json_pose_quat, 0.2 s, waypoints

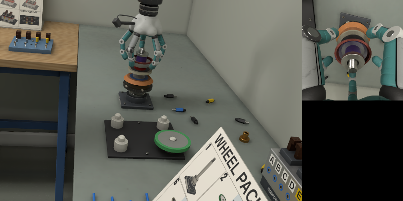R 677 63 979, 0 -1 -100, 91 42 -1, 93, tips 0 -55 146, 52 -17 146, 32 44 146, -32 44 146, -52 -17 146. Base. Camera 45 -884 1384, 53 73 -43, 84 -53 14
{"arm": {"position": [0.677, 0.063, 0.979], "rotation": [0.000, -0.537, -0.844, 0.003], "gripper": 0.093, "thumb": [0.000, -0.055, 0.146], "index": [0.052, -0.017, 0.146], "middle": [0.032, 0.044, 0.146], "ring": [-0.032, 0.044, 0.146], "little": [-0.052, -0.017, 0.146]}, "base": [0.000, 0.000, 0.000]}

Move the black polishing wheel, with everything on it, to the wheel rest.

{"arm": {"position": [0.677, 0.063, 0.959], "rotation": [-0.001, -0.537, -0.844, 0.002]}}
